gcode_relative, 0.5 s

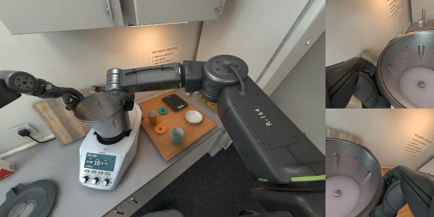R 550 136 360, 0 25 -97, 99 -16 -4, 58, tips 6 4 104, 13 74 105, 3 75 105, -11 74 102, -24 73 91. L 577 344 361, -7 -24 -97, -99 12 4, 59, tips 6 -4 104, 14 -75 105, 2 -76 105, -11 -75 102, -23 -76 92. Base. Head -7 43. Camera 138 -5 705, 72 -9 -68, -12 -99 0

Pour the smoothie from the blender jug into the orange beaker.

T1 G91 G1 X60.9 Y-78.5 Z17.0 A-1.4 B-11.8 C2.7 S43.9
T2 G91 G1 X51.9 Y-76.7 Z18.3 A-0.9 B-12.2 C2.7 S44.3
